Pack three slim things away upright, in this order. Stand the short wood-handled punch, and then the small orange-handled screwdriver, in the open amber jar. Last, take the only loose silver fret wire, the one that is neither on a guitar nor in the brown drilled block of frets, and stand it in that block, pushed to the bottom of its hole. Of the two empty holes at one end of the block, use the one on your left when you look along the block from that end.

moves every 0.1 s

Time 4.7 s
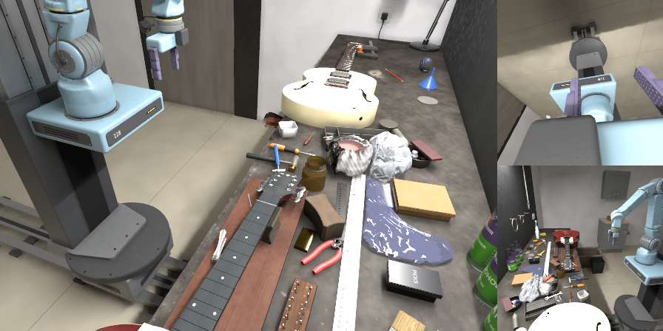C536 R452578464499600500464500407072e392477487

hold
B505500500
B518500500
B533500500
B542500500
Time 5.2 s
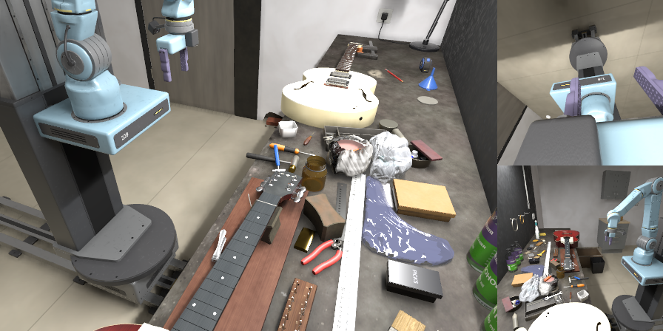C536 R461578461500600500464500407072e398477484

B543500500
B533500500
B518500500
hold
hold
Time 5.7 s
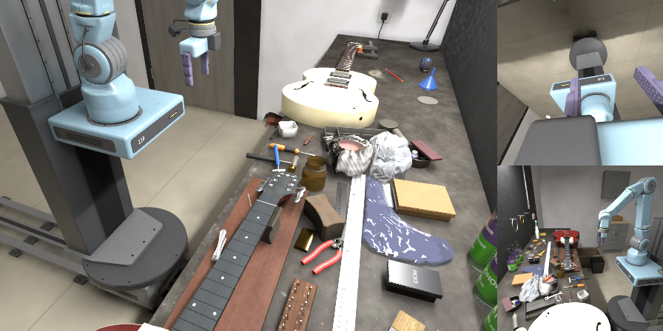C536 R473578456499600500464500407072e412477479

hold
hold
hold
R505503501501503499493
R513508502503508499485
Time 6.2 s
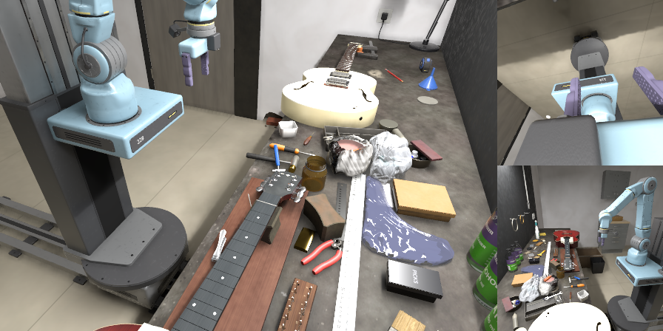C536 R473578457500600500462500407071e412477479

R523514504506514498500
R532519506508519497489
R540524508510524497500
R546527509512528497492
R548528509514529498500
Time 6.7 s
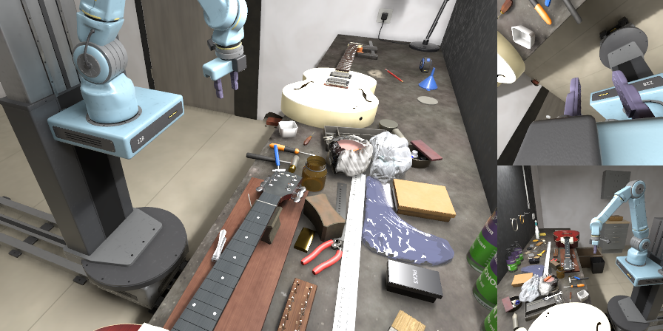C536 R494591461509598517427518435043e433483475

R548527509515529499491
R548527509515528501500
R548528509516528502491
R549528509516528503500
R548527509517527504494
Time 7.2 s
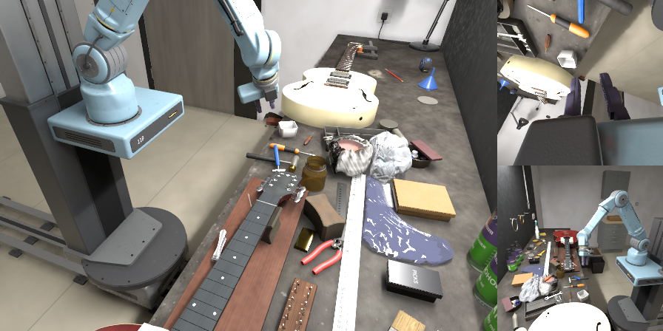C536 R521607466520591537404526487025e458498467

R548527509518526505500
R546527508518526506500
R543527507518524507500
R538527507517522507500
R530525505515518506500
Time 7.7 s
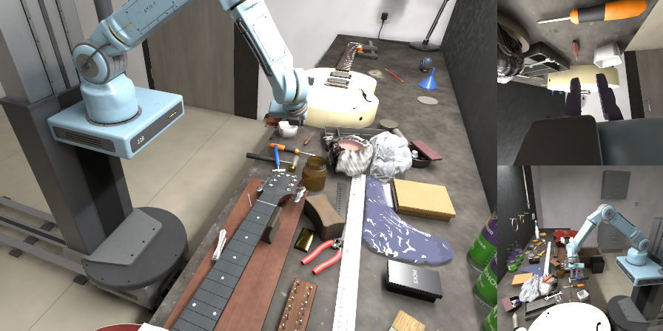C536 R544622470529579553407510537022e477518461

R521521504513514505500
R513515502509510504500
R507509501505506502500
R503504501502502501500
hold
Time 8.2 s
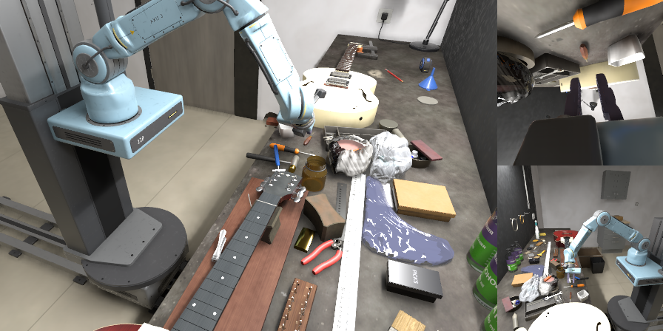C536 R549628471532574558413500549022e482528459

R500500500500500500500
hold
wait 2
R501503502
R503508504
R505514508
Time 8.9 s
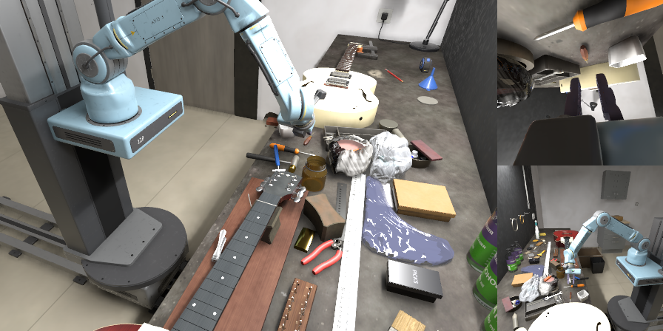C536 R549629471533574558413500549022e483529459

R506518510
R505521511
R505520510
R504517507
R502513504
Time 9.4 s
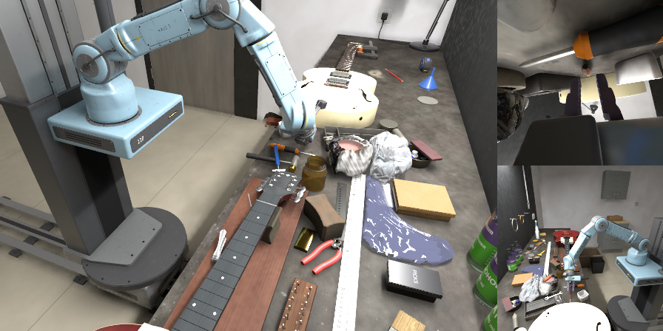C536 R552639476532574558413500549022e488537460

R501509501
R501505501
hold
hold
R500500500500500500478
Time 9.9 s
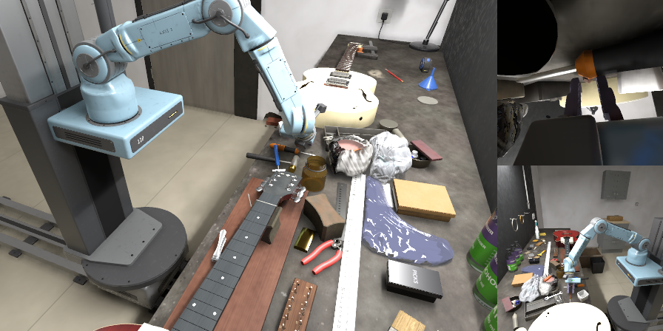C536 R553643477533574558413500548022e488539460

hold
hold
hold
hold
hold
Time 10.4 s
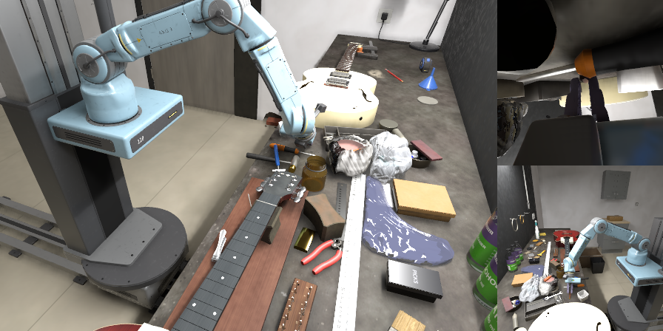C536 R553642477532574558413500548011e488539460

hold
hold
R500495499499500500500
R500489498497500500500
R499480494493498499500
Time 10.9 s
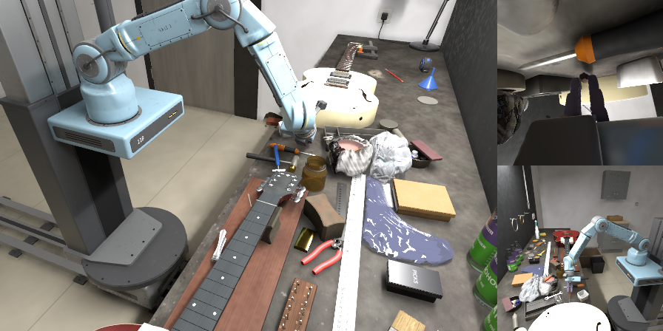C536 R553639476532576556412502548011e488537461

R499473487488496499500
R499469476480493500500
R498468467474490501500
R498469461470489502500
R498470455467487503500
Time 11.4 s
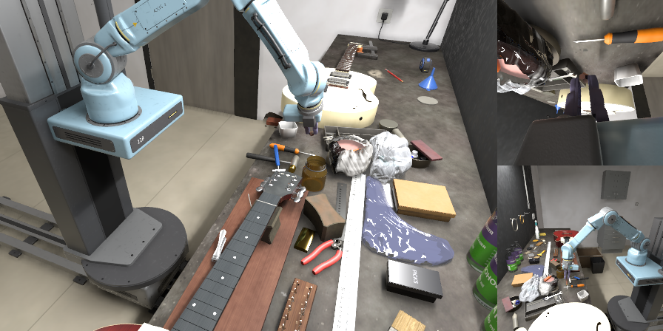C536 R551622460525594522406518528011e482523474

R498469453466486505500
R498470452467486506500
R498471452468486508500
R498473453469487509500
R498479459474489509500
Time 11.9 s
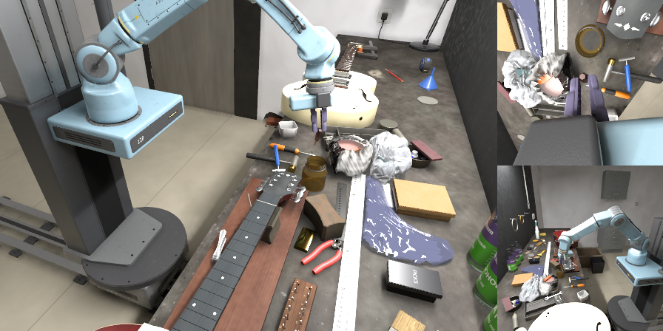C536 R550605435512595470401510493011e482521489

R498486466480492508500
R499493476486494506500
R499498486492497504500
R500500493496499501500
hold
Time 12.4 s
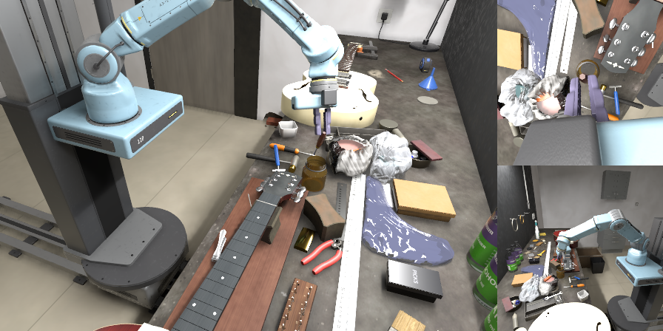C536 R550602425508588454401501484011e484526492

hold
hold
R500500498496500500500
R501501496492500499500
R501505494488500498500
R501510493486500498500
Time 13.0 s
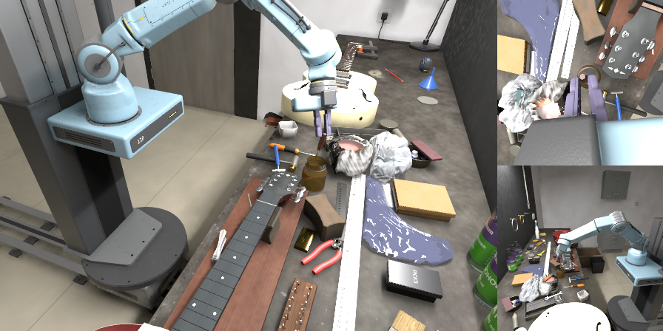C536 R550603423509582444401500484011e485529497

R501517496487500498500
R500524498490500499500
R499527500495500499500
R499528501
R499527502
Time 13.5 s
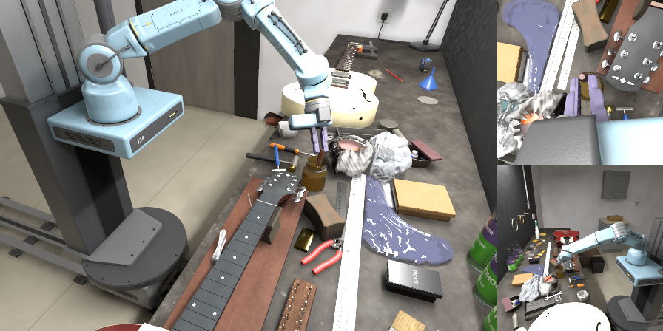C536 R550615423511573433401500484011e490542505

R500519501
R499511501
R499507501
hold
hold
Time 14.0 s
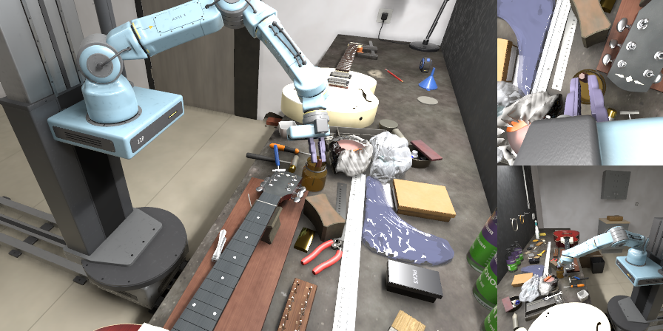C536 R550621423511573433401500484011e491545506

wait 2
R500501500
R500503500
R500504500
R500504500
R500504500
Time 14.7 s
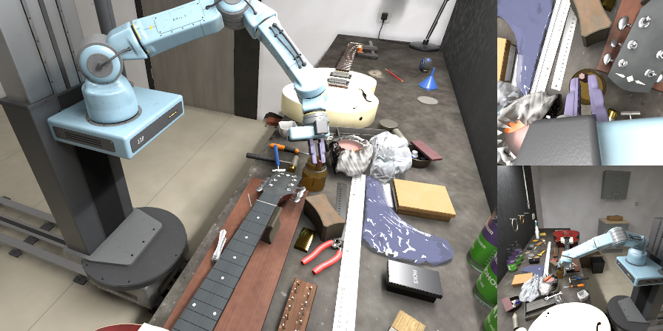C536 R550622423511573433401500484011e491546506

R500500500
hold
hold
hold
hold
hold
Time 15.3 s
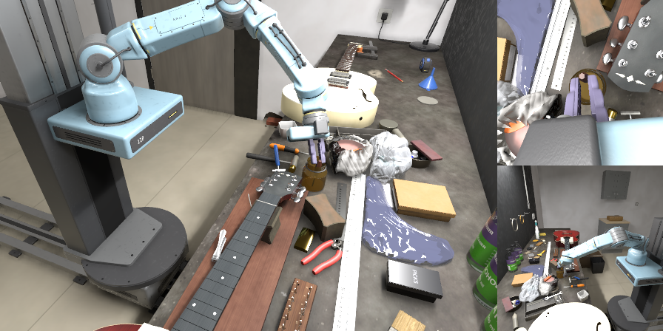C536 R550622423511573433401500484011e491546506

R500500500500500500510
R500500500500500500505
hold
hold
hold
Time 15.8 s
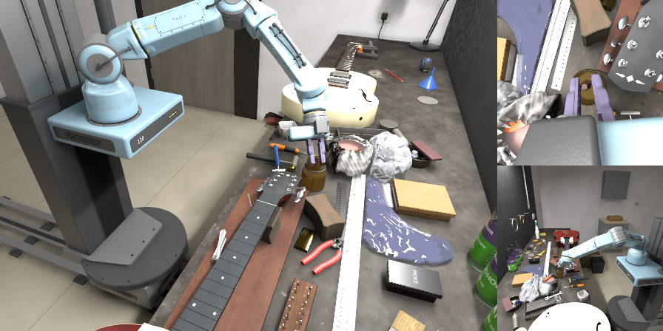C536 R550622423511573433401500484016e491546506

hold
hold
hold
R500498501
R499495503
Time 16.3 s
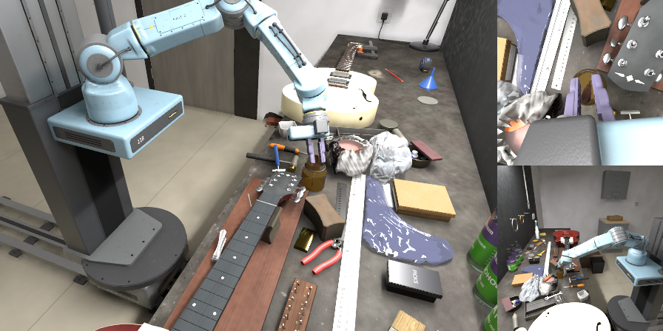C536 R550622424511573433401500484016e491546506

R499488507
R498482513500499501504
R494480521501496502500
R489481528503492503506
R484487537506485504500
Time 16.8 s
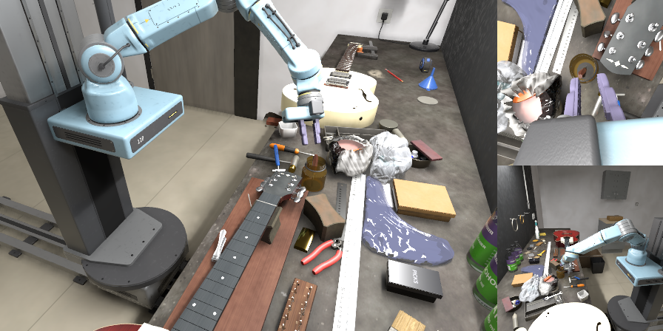C536 R546612435515576437403498475024e485536511

R479494543507479505503
R475501547507474505500
R473505551507471505500
R472507550506470504500
R473508549505470502500
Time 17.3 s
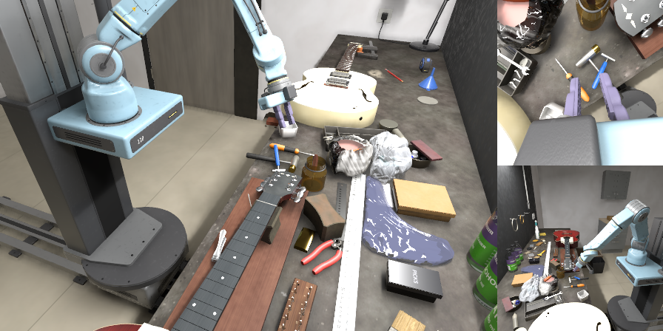C536 R533614458533584457425495434027e470512511

R475510544504472500500
R479514538503475499503
R484517530502481498500
R488518521501486498500
R493515512500491499500
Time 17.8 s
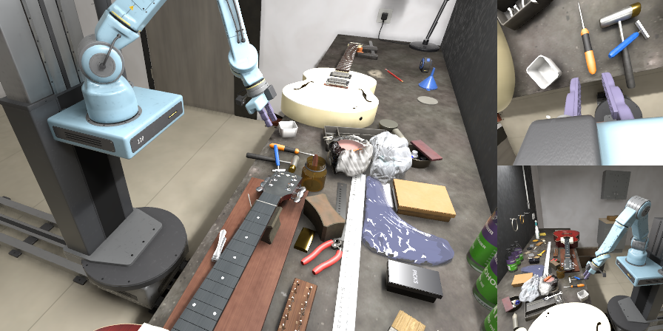C536 R523622477548585478459499409030e466507509

R497509506500495500500
R498505503
hold
hold
hold
R502504498500500498500
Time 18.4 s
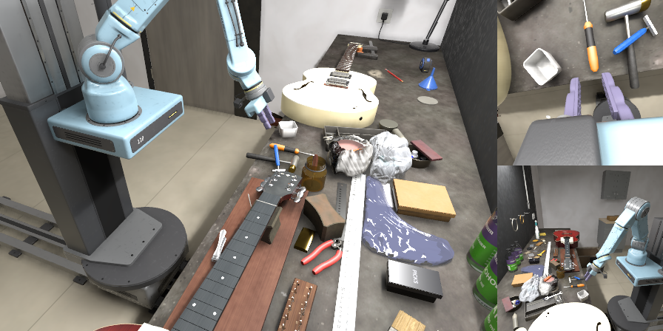C536 R522625479549585480463499407030e467509510

R504508496499500496500
R506516493497501493500
R508521491496501490500
R509525490496501490500
R508525490496501490500e520538517
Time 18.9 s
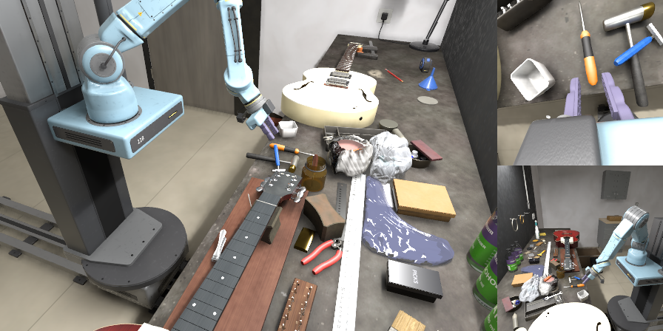C536 R525633476559577476463499407030e475521516

R506521494497500493500e515533513
R504516496499500496500e510523508
R502510497e507514503
R501506500e503506501
Re501503500
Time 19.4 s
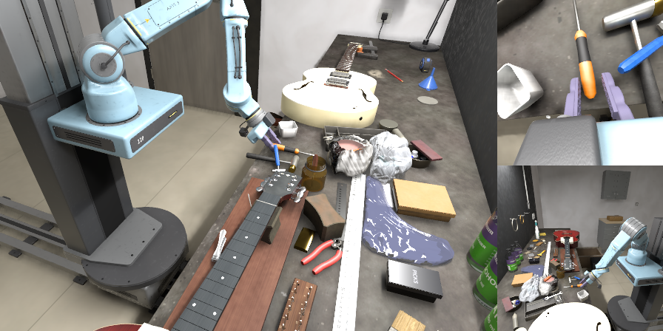C536 R528642473565571474463500407030e481533520

hold
R500499500499500500470
hold
hold
hold
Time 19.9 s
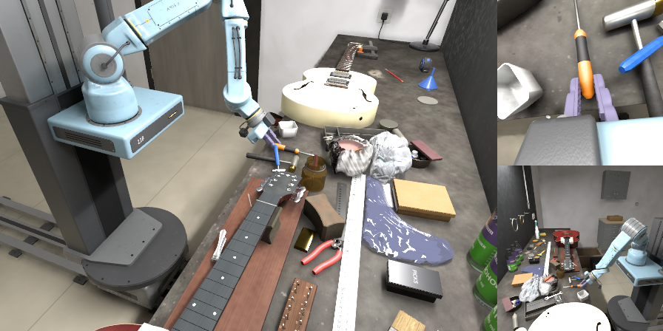C536 R528642473565571473463499407018e480533521

hold
hold
hold
hold
R500495500499499500500
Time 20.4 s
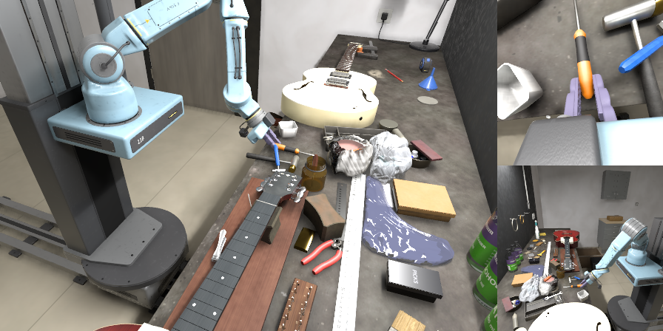C536 R528642473565571473463499407017e480533521

R500488499497497501500
R500480497492493503500
R502475494488489506500
R504472491483484508500
R505473487479480509500
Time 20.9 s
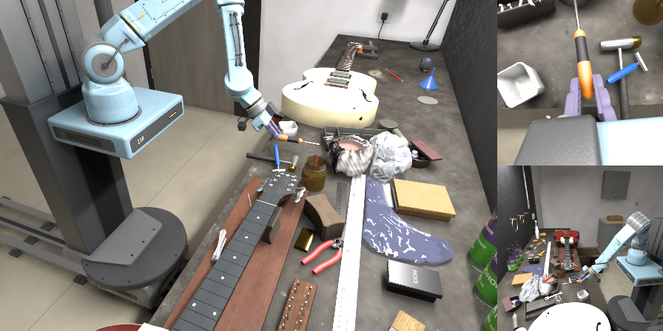C536 R528632471564571472476484404017e475525522

R506475485476478511500
R507477483476477512500
R507478482476477513500
R507478482475476513500
R507479483476476513500e496498506
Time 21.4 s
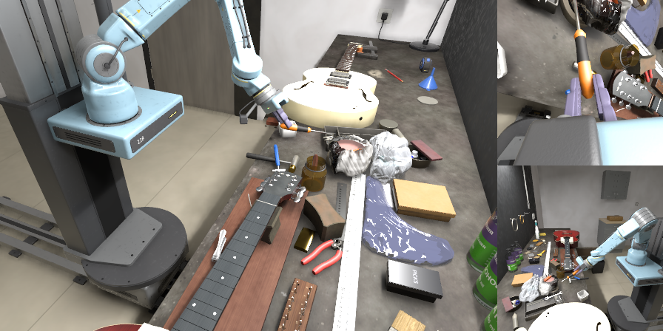C536 R532619462560572466525442422017e470521525

R507479483476476514500
R507478482476476515500
R506478482477477515500
R506478482477476515500
R507478482478476515500e499496496
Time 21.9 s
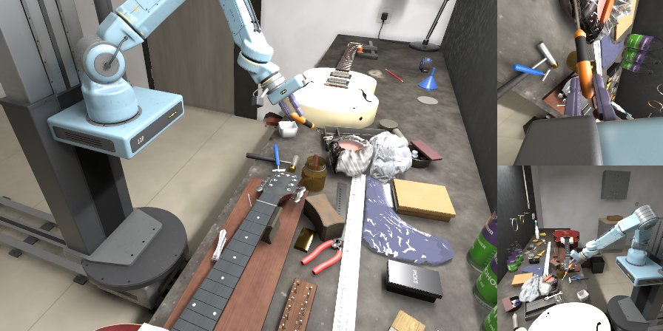C536 R536605451556572459572433481017e469518524

R507479482478476516500e500496495
R507478482478476517500e500496494
R507478483478476517500
R507479482478476517500
R507481480479476518500
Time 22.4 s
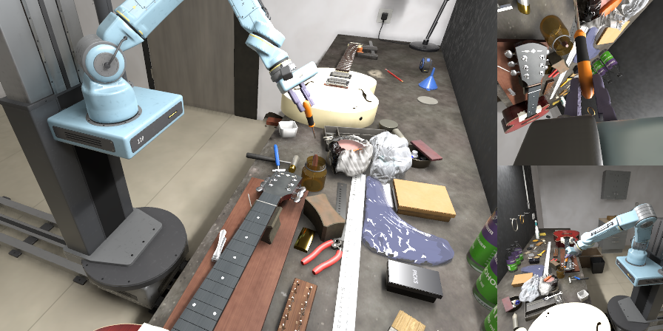C536 R539593442552571453584465541017e469517522

R507484480480477518500
R507489480482479516500
R506493483485482514500
R505497487489488510500
R503499492493493506500
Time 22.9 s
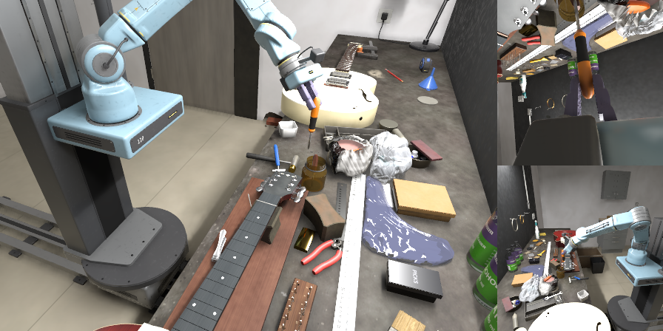C536 R543587432549570448568506573017e473521519

R501500496497496503500
hold
R501500500500500500500
hold
R500500500
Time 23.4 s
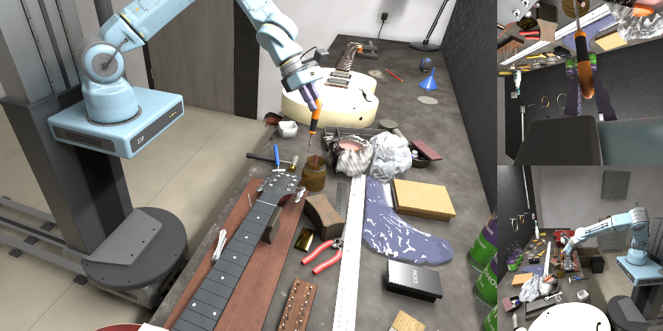C536 R543587431548570448565510575017e474521518

hold
hold
R502500498
R504501494501500500500
R507502489503500500500
R509504485503500500500
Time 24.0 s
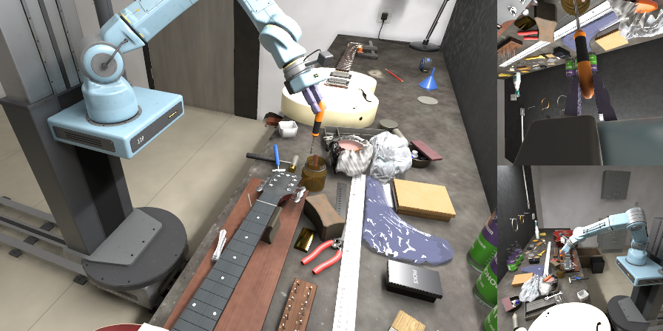C536 R546588427548572450565509575017e476522515

R510508483503500500500
R510513484504500500500
R507519489503500500500
R504525494e511513491
R501529499e510514495
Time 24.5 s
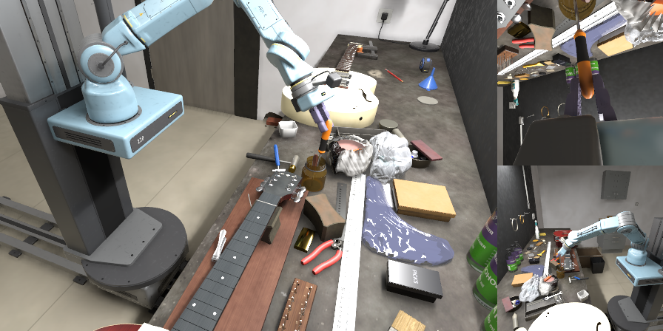C536 R549597421548574453565506575017e482527507

R499529500501500500500e508513496
R498523501
R499519501
R499511500
R499506500
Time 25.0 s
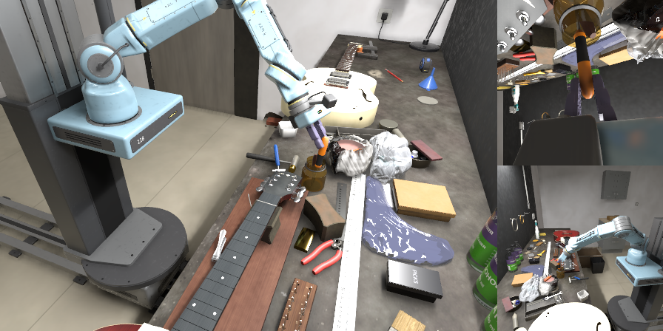C536 R549608421548574453565505576017e485532505

hold
R500501500
hold
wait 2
R500501500
R500502500
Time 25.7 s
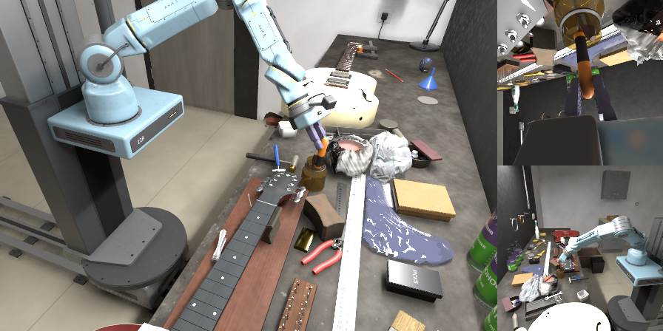C536 R549609421548574453565505576017e486533505

R500503500
R500504500
R500504500
R500504500
R500500500
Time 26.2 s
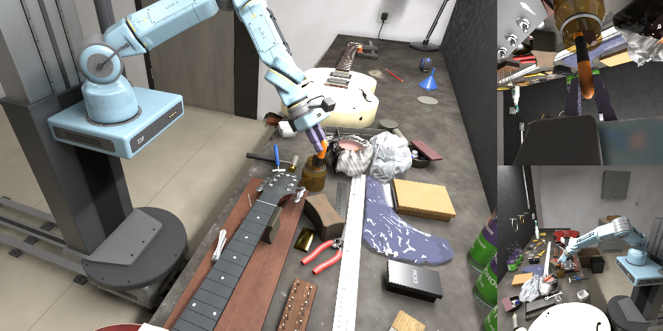C536 R549611421548574453565505576017e486534505

hold
hold
hold
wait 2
R503500499502500502500
R505500497503500504510
